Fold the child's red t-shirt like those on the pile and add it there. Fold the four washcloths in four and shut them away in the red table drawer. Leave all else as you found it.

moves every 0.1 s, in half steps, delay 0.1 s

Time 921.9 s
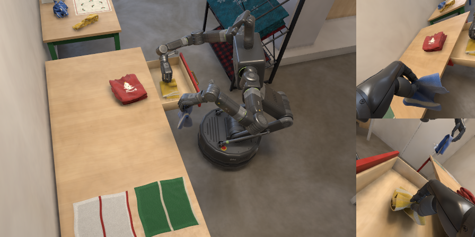C552 R505910659507597478529477407000t513536625i521550626m503552626r487547621l473549609e555868732 L527841538487599504595514471000t514456622i516441625m504441626r488447622l472446610e620833507

R505456485517500506500e483462498
R506456490516500504500e483462498
R505456493516500504500
R502454496517500506500
R502454496517500506500
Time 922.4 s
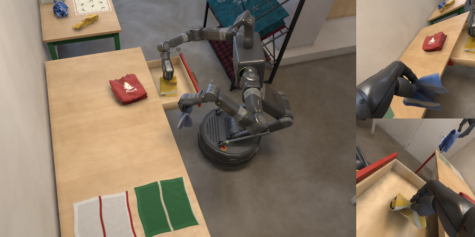C552 R506901656503600491530491405000t513536625i521550625m503551626r487547621l473549609e552860732 L527841538487599504595514471000t514456622i516441625m504441626r488447622l472446610e620834507

R503454498517500506500
R503454498517500506500
R502458499516500507500
R504466500514500504500
R503478501508500502500
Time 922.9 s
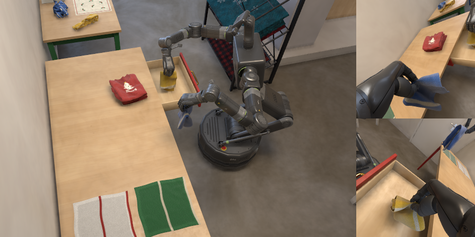C552 R506891656498600506530506405000t513536625i521550625m503551626r487547621l473549609e549852730 L527841538487599504595514471000t514456622i516441625m504441626r488447622l472446610e620834507

hold
hold
hold
hold
hold
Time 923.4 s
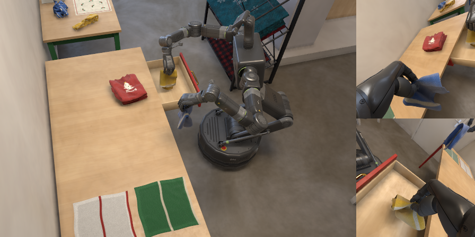C552 R506888656497599510530510405000t513536625i521550625m503551626r487547621l473549609e548850729 L527841538487599504595514471000t514456622i516441625m504441626r488447622l472446610e620834507

hold
hold
hold
hold
hold
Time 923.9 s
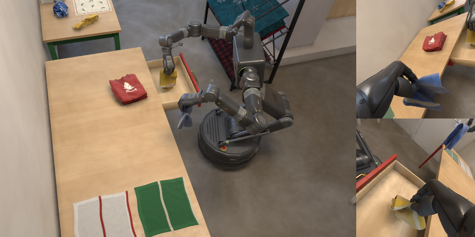C552 R506888656497599510530510405000t513536625i521550625m503551626r487547621l473549609e548850729 L527841538487599504595514471000t514456622i516441625m504441626r488447622l472446610e620834507

hold
hold
hold
hold
hold
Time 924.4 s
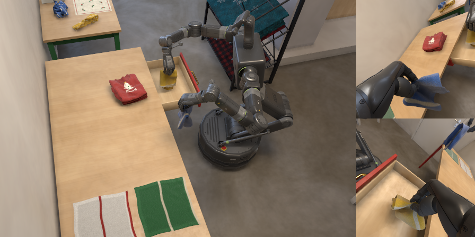C552 R506888656497599510530510405000t513536625i521550625m503551626r487547621l473549609e548850729 L527841538487599504595514471000t514456622i516441625m504441626r488447622l472446610e620834507

hold
hold
hold
hold
hold
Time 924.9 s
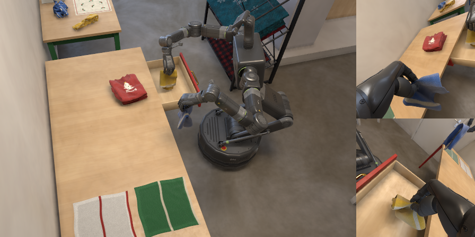C552 R506888656497599510530510405000t513536625i521550625m503551626r487547621l473549609e548850729 L527841538487599504595514471000t514456622i516441625m504441626r488447622l472446610e620834507

hold
hold
hold
hold
hold
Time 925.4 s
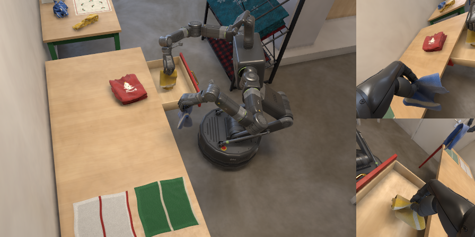C552 R506888656497599510530510405000t513536625i521550625m503551626r487547621l473549609e548850729 L527841538487599504595514471000t514456622i516441625m504441626r488447622l472446610e620834507

hold
R502494499503500501500t506536483i497481491m502489495
R504490495505500501500t505528489i498485494m502491497
R506484490506500503500t504523492i498489495m501493497
R508482486509500504500t503519494i498491496m500494497
R508480486509500504500t503517495i499492497
R508478486509500504500t503515496i499492497m500495498
